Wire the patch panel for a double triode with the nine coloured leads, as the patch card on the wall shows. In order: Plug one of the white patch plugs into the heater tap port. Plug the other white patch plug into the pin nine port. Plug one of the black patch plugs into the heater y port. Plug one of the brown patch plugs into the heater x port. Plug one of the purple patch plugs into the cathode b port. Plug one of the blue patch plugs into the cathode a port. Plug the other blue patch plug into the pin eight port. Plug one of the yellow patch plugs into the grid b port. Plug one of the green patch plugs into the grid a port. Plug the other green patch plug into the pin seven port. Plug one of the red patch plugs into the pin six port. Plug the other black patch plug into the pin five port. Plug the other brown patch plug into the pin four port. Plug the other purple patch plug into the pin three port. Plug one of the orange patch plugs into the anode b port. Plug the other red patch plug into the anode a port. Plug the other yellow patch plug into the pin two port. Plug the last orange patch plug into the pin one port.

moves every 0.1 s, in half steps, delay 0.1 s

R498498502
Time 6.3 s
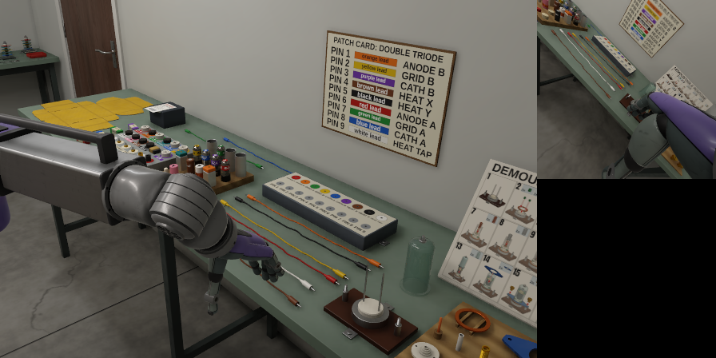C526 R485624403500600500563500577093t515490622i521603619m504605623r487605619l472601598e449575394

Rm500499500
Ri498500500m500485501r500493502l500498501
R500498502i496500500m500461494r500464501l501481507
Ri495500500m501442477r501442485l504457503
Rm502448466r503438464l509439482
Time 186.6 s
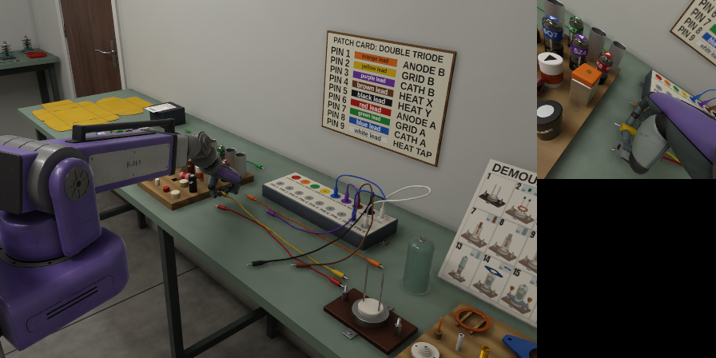C526 R464671570489599507581505558000t518537603i519560604m507534578r492530570l483531562e440614525

R524440495508492486500
R542416497509484474500
R554408501507478464500r500500499
R564402509505474452500t500502499i501497498m500500499
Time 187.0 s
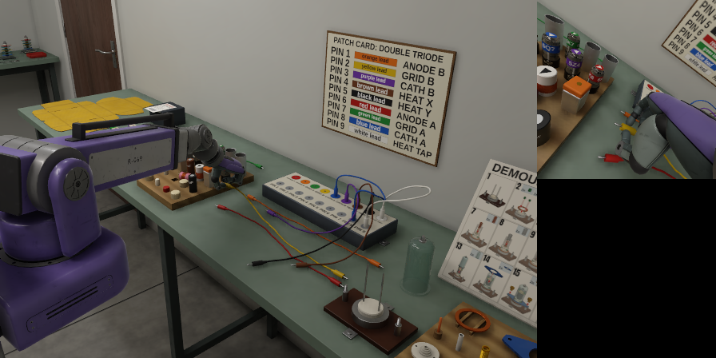C526 R469661570497599510578496563000t518537603i519560604m507534578r491530570l483531562e441608522

R568404514501472446500t500503499i501496498m500499498r500500497l501500500
R568408514495472440500m500499496r500500496l501500498
R572406510492472432500t500504498i500496498m500499496l501500497
R572412502488474428500t500505498i500496499m500499496r500500496l501500497
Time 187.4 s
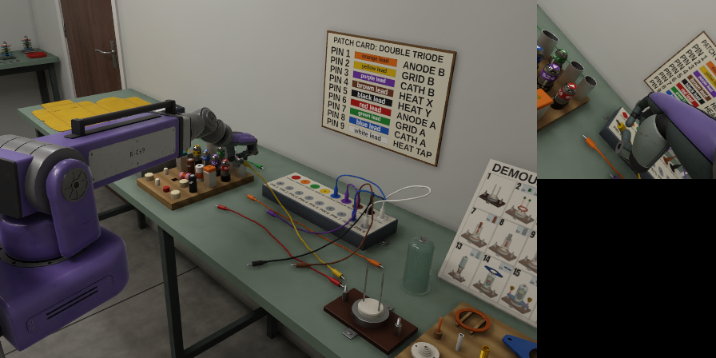C526 R483642573530595513558471576000t518538603i520557602m507533576r492529569l483531561e444599520

R574416492482478424500m500500497r500500496
R564440483479486436500t500499502i500499501m499504514r499502511l499502512
R536470487487494464500t500501503i500498501
R512492494t500502502
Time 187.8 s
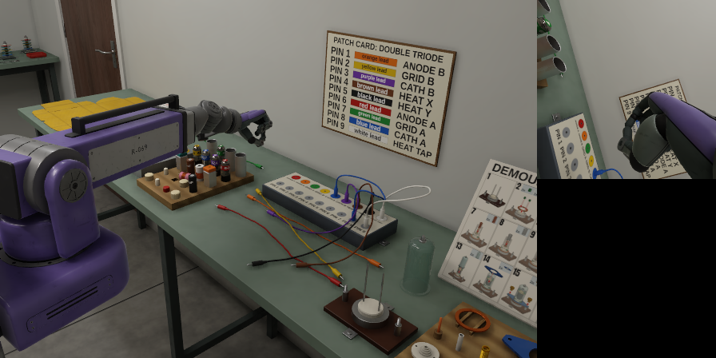C526 R498625572569572511529460587000t518542602i520554602m507533574r492529567l483531560e447596518

R502498498
Rt500499499i500498499
Rt500500498i501497498m500499497r500499497l501499498
R496510506498498504500m500498496r500499496l502499497
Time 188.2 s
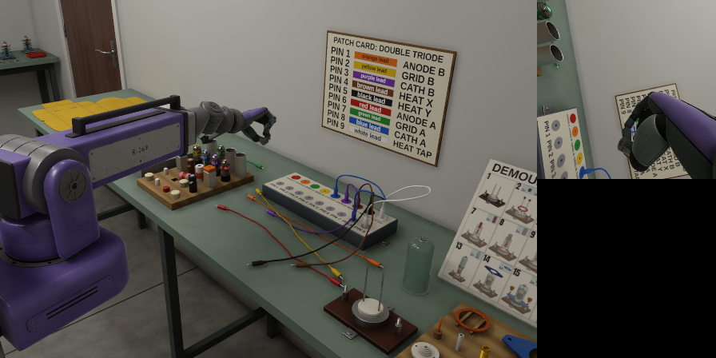C526 R500624571572569510526460588000t518541604i519554603m506536587r491532578l481532570e447596518

R492528516498498510500t500502499i501497498m500498496l502499496
R487550530496496520500m500499496r500499496l501500497
R483566540493496532500m500499496r500499496l501500497
R481576548491496542500r500499496
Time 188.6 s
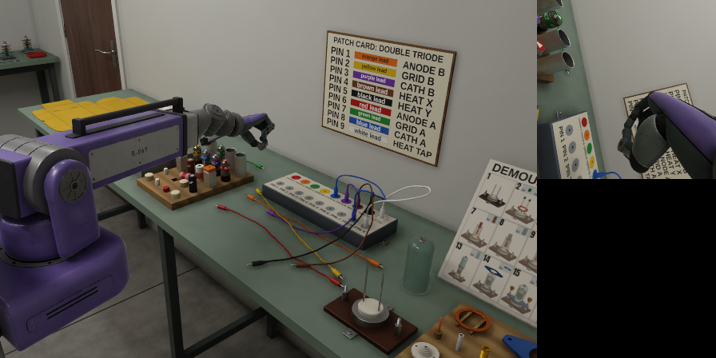C526 R498632576565575509528465589000t517541603i520552603m506534582r491530574l482531565e448598521

R483580550489498550500m500500498r500500496
R485582548487502552500r500500497
R485584544487504552500
R487588538485506550500
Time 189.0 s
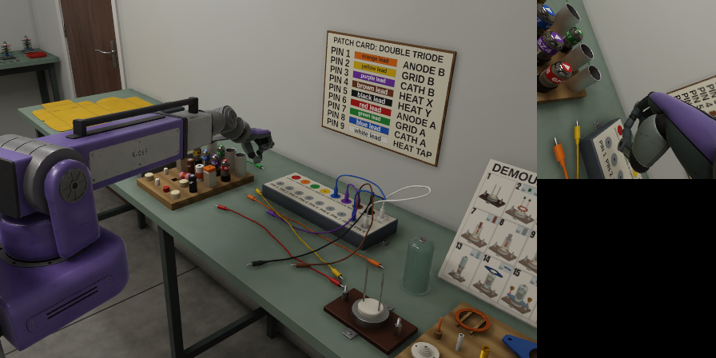C526 R493649585537593502537483591000t517541604i520552603m506534579r491530571l483531563e455602534

R491592528483508544500
R496584518485506530500
R498568506492504516500
R500548500
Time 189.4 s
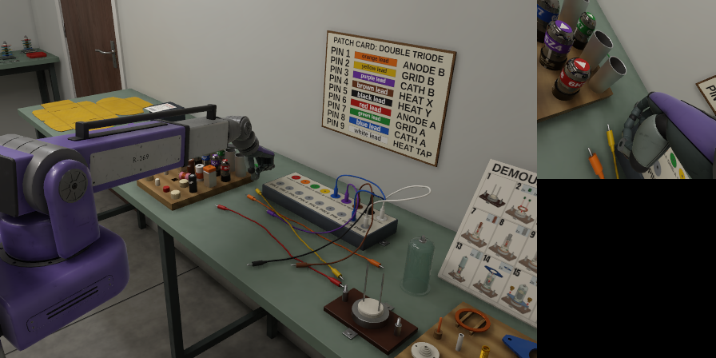C526 R491668591512599490543504590000t517541604i520552603m506534579r491530571l483531563e464611546

R500534496500500502500
R500518498
hold
hold
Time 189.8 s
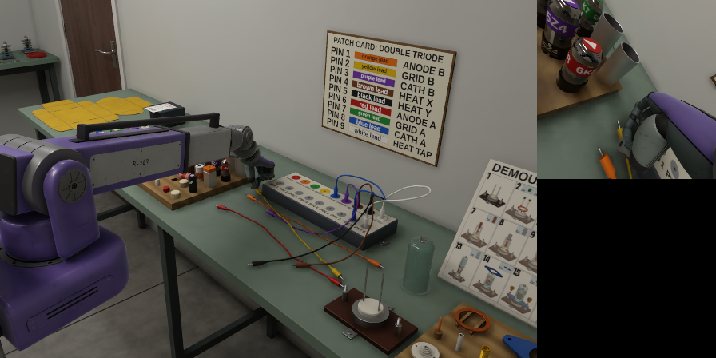C526 R491674591510599490543505590000t517541604i520552603m506534579r491530571l483531563e465617547

hold
hold
hold
R502496496
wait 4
R500500498
R500502498
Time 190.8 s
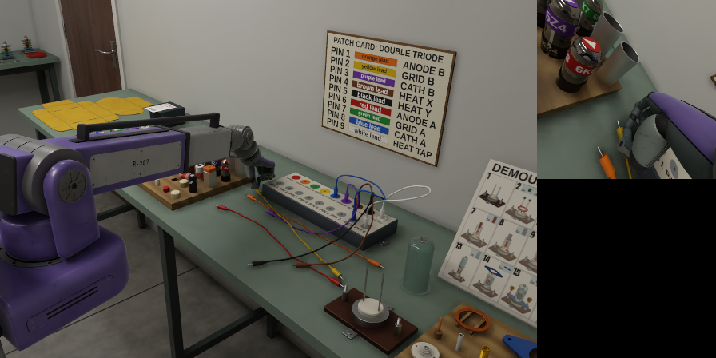C526 R491674590511599490543505590000t517541604i520552603m506534579r491530571l483531563e465617547

R500502498
R500502498
R500502498
R500504498
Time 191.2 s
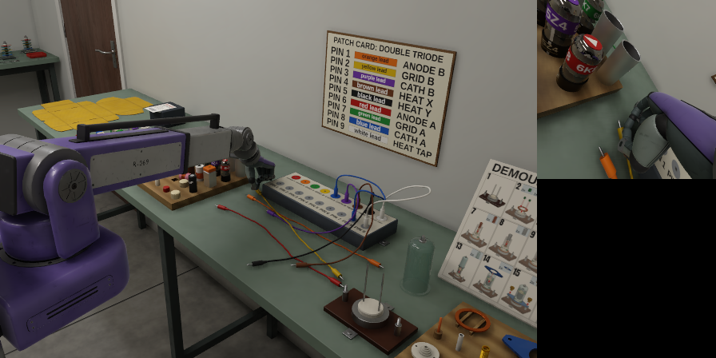C526 R491675591511599490543505590000t517541604i520552603m506534579r491530571l483531563e465618547

hold
R500502498
R500502498
R500502498
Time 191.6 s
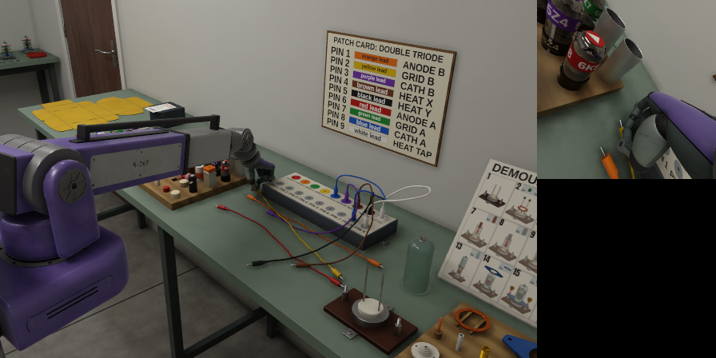C526 R491676591511599490543505590000t517541604i520552602m506534579r491530571l483531563e465618547

R500498498t500503498i500497498
Rt501505497i501495497m501499497r500499496l501500498
Rm501499496l501500497
Rm501499496r500499496l501500496
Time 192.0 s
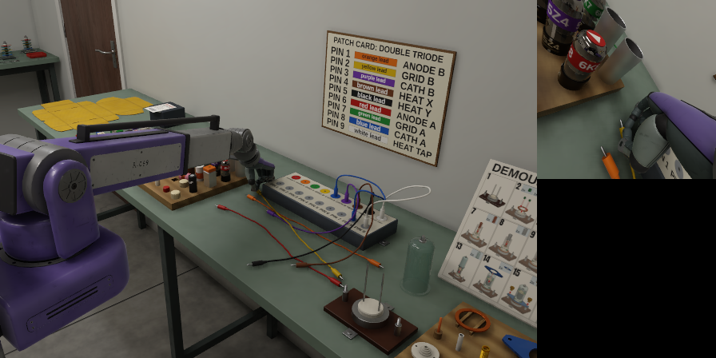C526 R491676591511599490543505590000t517541603i521552602m506534578r492530571l483531563e465619547

Rm500499496r500500496l501500497
Rt501505498m500499496r500500496
Rm500500496r500500496l501500498
Rt501502499i498499499m500500496r500500496l500500498
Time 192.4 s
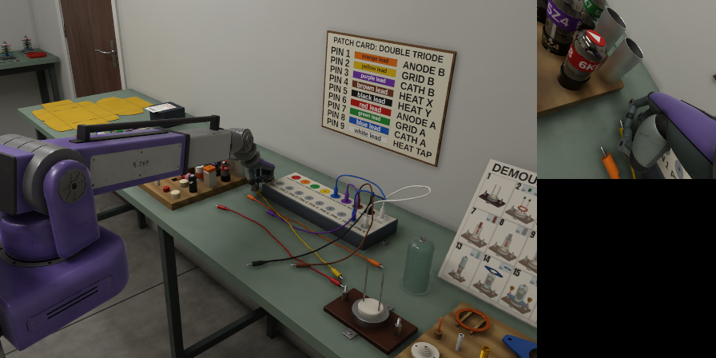C526 R491676591511599490543505590000t517542603i523551602m507532573r492529566l483531558e465619547

Rt500501500i497500500m500500501r500501499l501500502
Ri498500499m500500504r500501502l501500504
R502500498m500501506r500501503l501500505
R500502500t501504498i501497497r499500502l500500504
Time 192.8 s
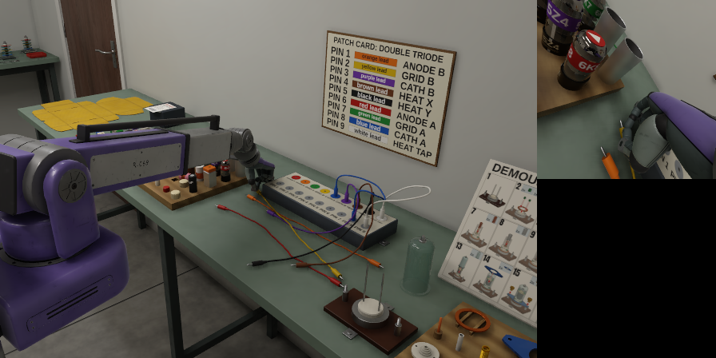C526 R491676591511599490543505590000t517541603i520552602m507532572r492529566l483531558e465619547

R498500504t501505497i501495497m500501500r499500498l501500501
R496500508m500500497r500500496l501500499
R496500512m500499496l501500498
R494500514500502502500m500499496r500500496l501500498
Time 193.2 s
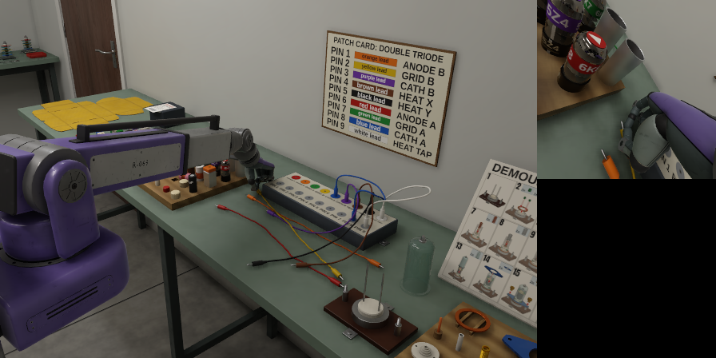C526 R490676592511599490543505590000t517542602i521552601m507533574r492529567l483531560e465619548

R492500518500504502500
R492500518502508504500m500500498
R492498518504514504500
R492498516504518506500t501503499i499497499m500500499r500499497l500500499
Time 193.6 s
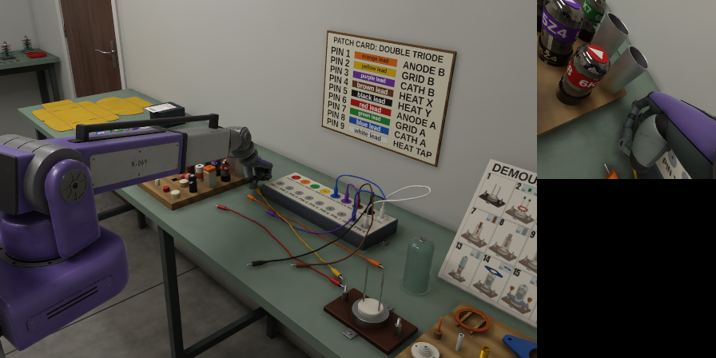C526 R489677595509599490545505589000t517542603i522552602m507533571r492529565l483531557e464619552

R490498516504520506500t501501500i499499499m500500502r499500499l501500502
R490498516504518506500m500500505r499500502l501500504
R492498516504516506500t500501500i500499499m500501506r499501504l501500505
R494498512502512504500t500501499m500501505r500501503l501501505
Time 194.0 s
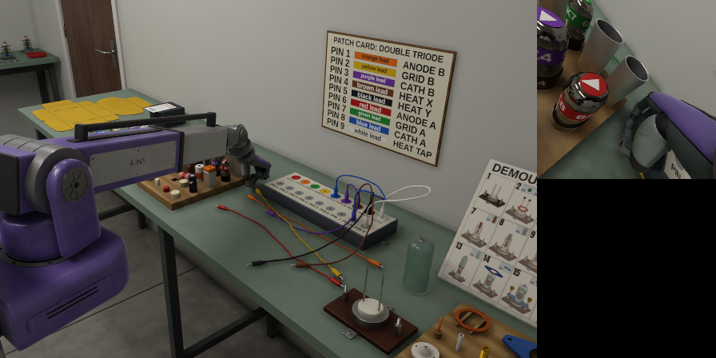C526 R487677599503600491556505583000t517541603i520552602m507533572r492529565l483531558e462619556

R494498508502506502500r500500502
R496496504m500500502r500500501
Rl500500502
R500492498
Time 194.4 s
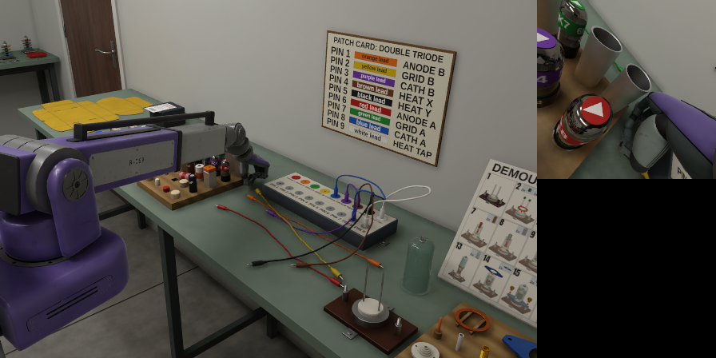C526 R485677601501600492560505579000t517541603i520552602m507533577r492530570l483531562e461619559

R500486498i500499499
R500474498500502500500t501498500i500503500m499501503r500500501l500501502
R502466494502504502500t500492501i499510502m499502506r499501503l500501506
R510454478508516506500t499489501i498514503m500501503
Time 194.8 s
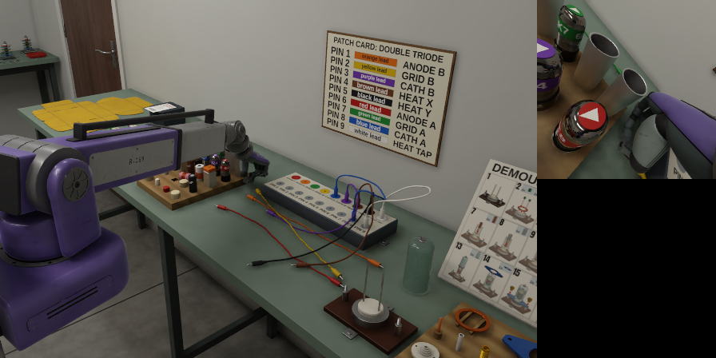C526 R485674602501600492561505579000t517541603i520553602m507533578r492530570l482531563e460617559

R521448460512530508500t500489502m500502507r500501503l500501504
R529450441516544512500t500494501m500501504r500501503l500501502
R534460433516550514500t500498500r500501503l500501502
R529472439512540512500t500500499m500501502l500501502
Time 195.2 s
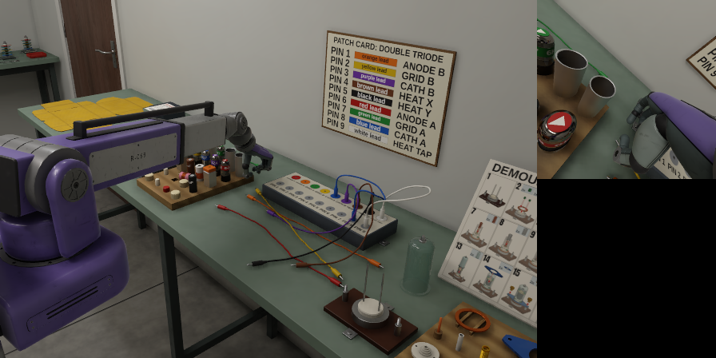C526 R489665595495600500574504567007t517529605i518566605m507535585r492531575l482532568e462610552

R521480454506526508500m500501501r500500502
R511488474502512504500
hold
Rl501500501
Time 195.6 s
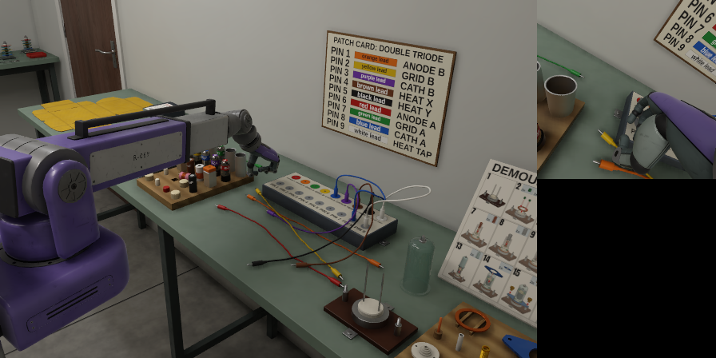C526 R493661586489599508586506551008t517529604i518567605m507536587r491532578l482533569e464606544

hold
hold
R496508508494494494500
R490520520486486488500
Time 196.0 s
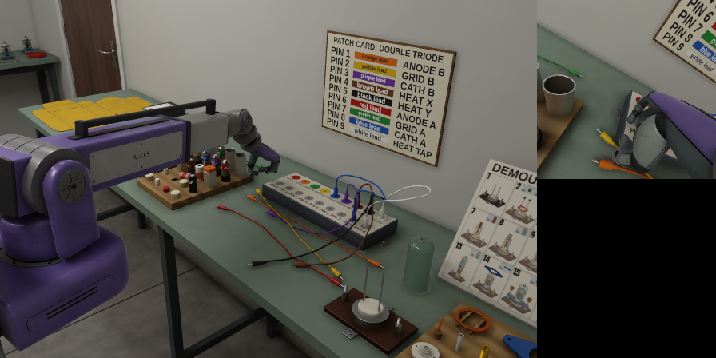C526 R493661586489599507586506551008t517529604i518567605m507536587r492531579l482533570e464606544

R483530530476478479500
R481536532469472475500
R483542526471474477500
R490542518476480483500
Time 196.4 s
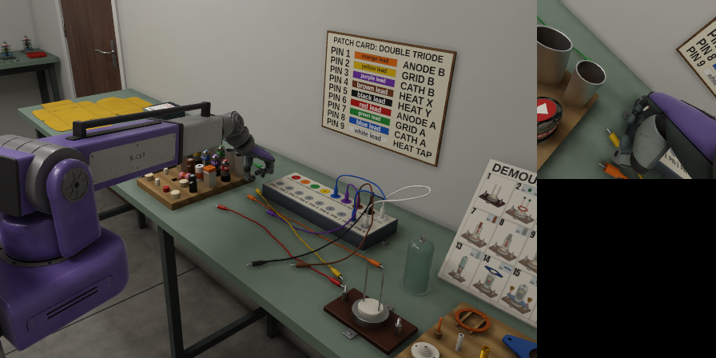C526 R490668592504599489578504563008t517529604i518567605m507536587r492531579l482533570e459611553

R494538508486490492500
R500526500
R500512496500500500500
hold
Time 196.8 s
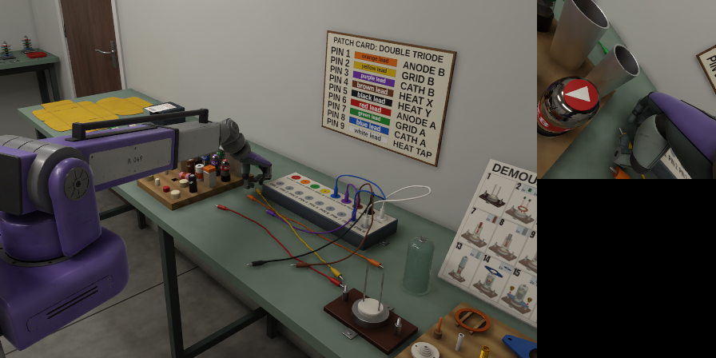C526 R489675593510598481574506567008t517529604i518567605m507536587r492531579l482533570e457618559

hold
R500498498
hold
R502500498
R502502498
R500504498
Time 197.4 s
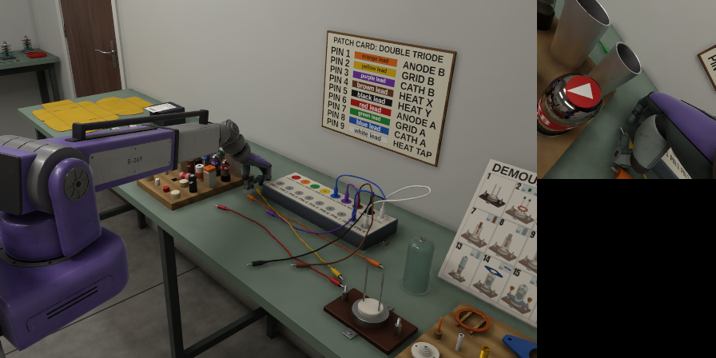C526 R489676593510598481574506567008t517529604i518567605m507536587r492531579l482533570e457618559

R500506498
R500506496
R500506496
R500504498
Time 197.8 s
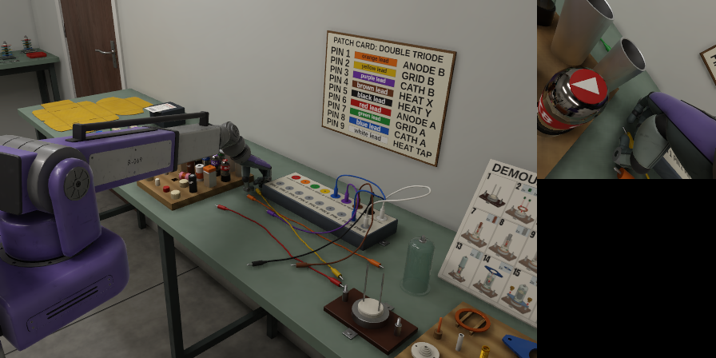C526 R489677593510598481574506567008t517529604i518567605m507536587r492531579l482533570e457620559

R500504498
R500504498
Rl500500501
R500498498
hold
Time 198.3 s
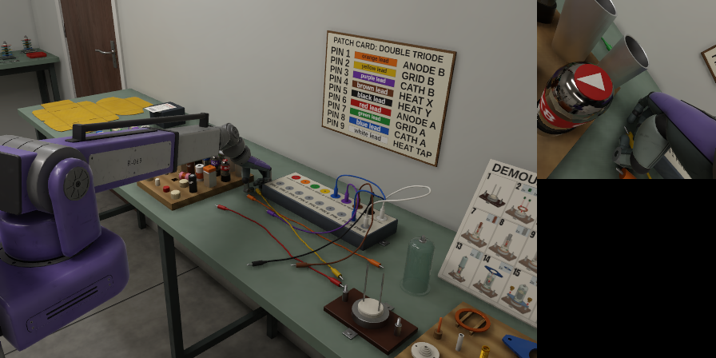C526 R489678593510598481574505567008t517529604i518567605m507536587r492531579l482532571e457621559

Ri499500501
hold
Ri499499501
hold
R500500498500500498500t500501500i500499500
R500504498498502496500t501504499i501497498m500499498r500499498l501500499
R500506498498502494500t501506498i501495497m500498496r500499496l501499496
Rm500498496l502499496
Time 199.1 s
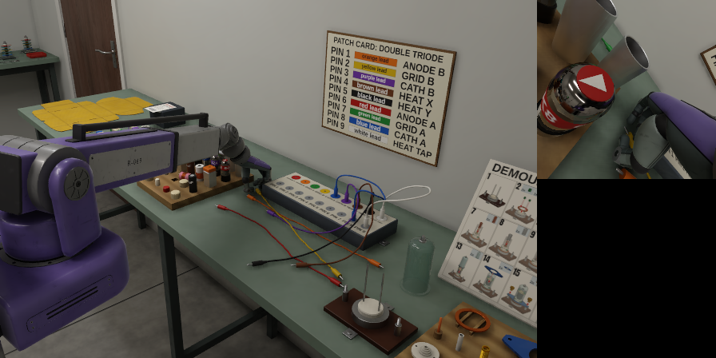C526 R489678593511597481574505567006t517530604i518566605m507536586r492531579l482532570e456621559

Rt500504499i500497499m500498496r500499496l502499496
Rt500503499i500498499m500498496r500499496l502499496
Ri500498500m500498496r500499496l501499496
Rt500502500i500497500m500499496r500499496l501499496
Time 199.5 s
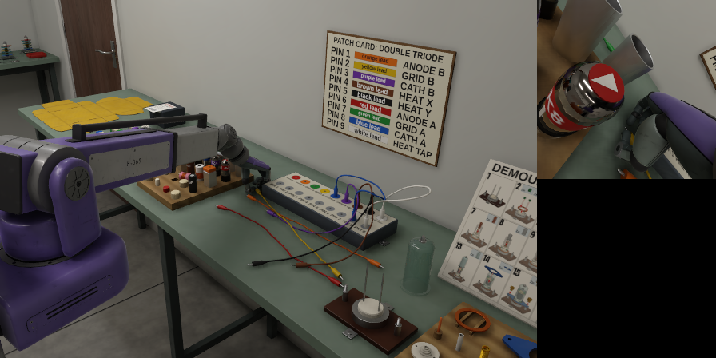C526 R489678594513597480574504567000t518536602i519561603m507534581r492530574l483531566e455622560

Rt500503500i500497500m500499496r500499496l501499496
Rt500503500i501497499m500499496r500499496l501500496
Rt500504499i500497499m500499496r500499496
Ri500497499m500499496r500499496l500500498
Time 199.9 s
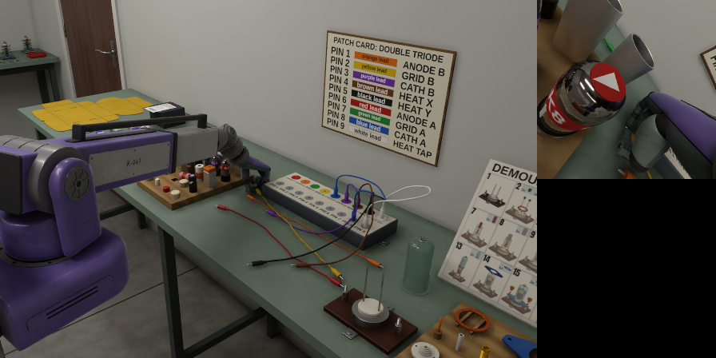C526 R489679593513597480574504567000t518539602i519558602m507532576r492529570l484530561e455622560

Rt500501500i500499500m500500497r500500496l500501498
Rt500501500i500498500m500501499r500501498l500501500
Rt500502500m500501501l500501502
Rm500501502l500500503
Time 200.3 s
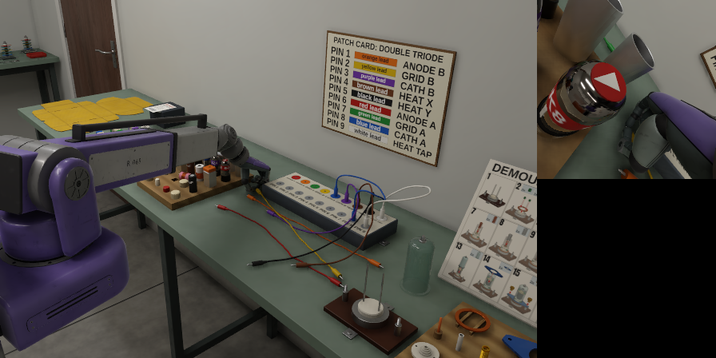C526 R489679593513597480574504567000t518541602i519556602m507532572r492529566l483531558e455622560

Ri500497499m500501502l500500503
Rt500503499m500501502r499500500
hold
Rl501500502
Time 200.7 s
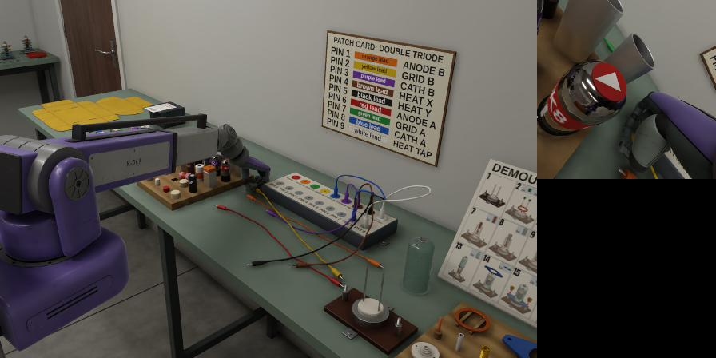C526 R489679593513597480575503567000t518541603i520555602m507533575r492529567l483531559e455622560

hold
Rt500503498
R500496498
R498494498502502502500
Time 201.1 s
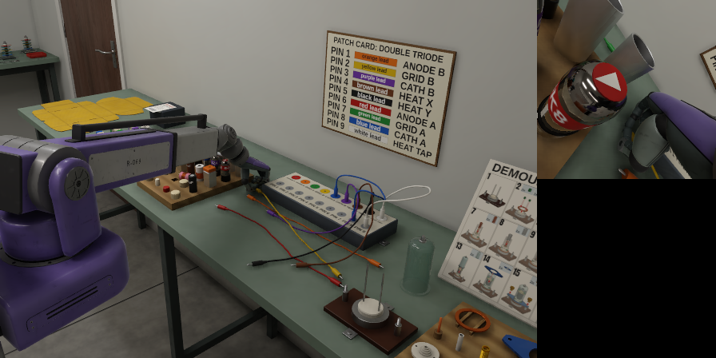C526 R489679593513597480575503567000t518541603i520554602m507533575r492529568l483530560e455622560

R494492498506502504500
R490492500510502508500t500502499i500499500
R484492504514504510500
R478494506516506512500m500500501r500501500l501501502
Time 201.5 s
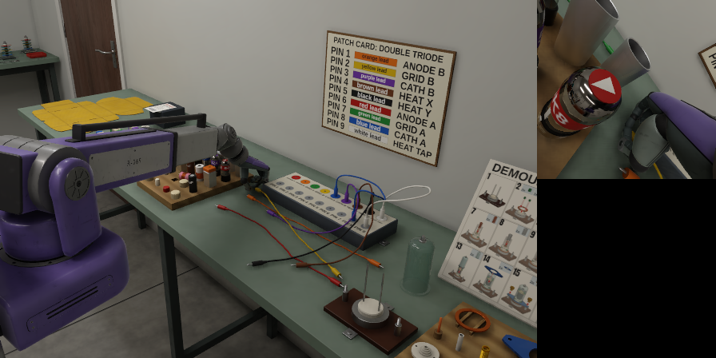C526 R488678594510598483575503566000t518542603i520554602m507533575r492529568l483531560e455621558

R474496507518506514500m500500502l501501503
R474496505518506516500
R474498505520506516500
R476500505518506514500r500500499
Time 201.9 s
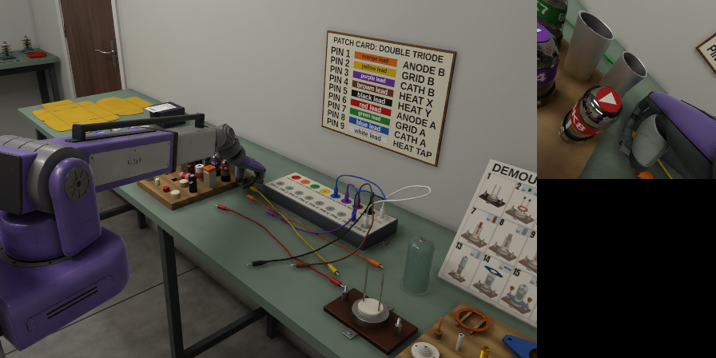C526 R483677596500600494578503563000t518542603i520554602m507533577r492530570l483531562e454620556

R480500506512504510500t500502499
R484502504506502504500
R488502502
Rm500500501
